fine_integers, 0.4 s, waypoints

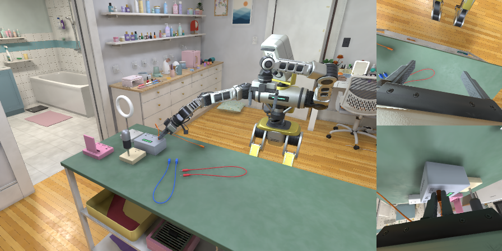R 613 -537 885, 34 -62 -71, 88 48 0, 11. L 402 -32 1097, 0 0 -100, 0 100 0, 110. Base. Camera 1518 204 1485, -78 -47 -42, -51 86 -2
61284,-53669,88509,12306,20808,-5032,1061,40210,-3212,109653,-16,31414,-1,11000,0,0,0

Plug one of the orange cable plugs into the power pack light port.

61206,-53632,88718,12350,20894,-4995,0,40223,-3242,109685,-11,31414,4,11000,-3,1,-1
